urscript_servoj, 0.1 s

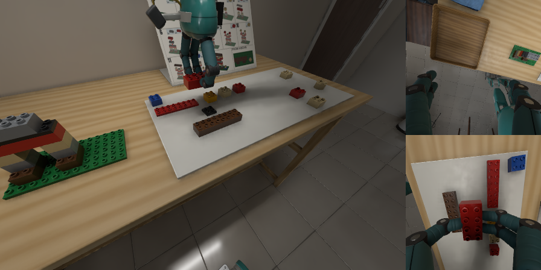R joints 97 75 -93 119 88 -68 79, 413 -237 861, 0 0 -100, 97 -23 0, 26, tips 0 -24 129, 12 19 130, -12 19 130. L joints 106 93 -68 96 -71 106 -60, 441 400 1124, 0 0 -100, 0 -100 0, 126, tips 0 75 145, 12 -74 147, -12 -74 147. Torso joints 455. Base. Head -39 46. Camera 169 -51 1000, 54 -44 -72, -63 -78 0
servoj([1.6862, 1.3034, -1.6269, 2.0814, 1.5375, -1.1914, 1.3737]) # right
rq_move(203) # right
set_thumb([0.000, -0.024, 0.129]) # right
set_index([0.012, 0.019, 0.130]) # right
set_middle([-0.012, 0.019, 0.130]) # right
servoj([1.8583, 1.6308, -1.1920, 1.6670, -1.2477, 1.8444, -1.0522]) # left
rq_move(0) # left
set_thumb([0.000, 0.075, 0.145]) # left
set_index([0.012, -0.074, 0.147]) # left
set_middle([-0.012, -0.074, 0.147]) # left
set_torso([0.455])
set_base([0.000, 0.000, 0.0000])
set_head([-0.6794, 0.7983])

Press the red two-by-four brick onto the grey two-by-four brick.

servoj([1.7526, 1.1591, -1.6308, 2.0340, 1.5666, -1.2115, 1.4742]) # right
rq_move(233) # right
set_thumb([0.000, -0.007, 0.120]) # right
set_index([0.012, 0.005, 0.124]) # right
set_middle([-0.012, 0.005, 0.124]) # right
servoj([1.8596, 1.6319, -1.1910, 1.6671, -1.2468, 1.8449, -1.0523]) # left
set_head([-0.6772, 0.7975])
